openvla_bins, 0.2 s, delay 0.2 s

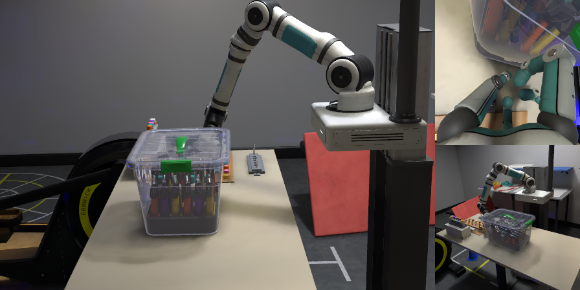R -62 92 2170, -23 82 -52, -83 12 55, 20, tips 0 0 147, 26 -8 108, 16 22 109, -16 22 109, -26 -8 108. Base. Camera 718, -3 -97 -26

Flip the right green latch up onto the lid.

128 126 129 128 128 128 33 128 128 128 128 128 128 128 128 128 128 128 128 128 128 128 128 128 128
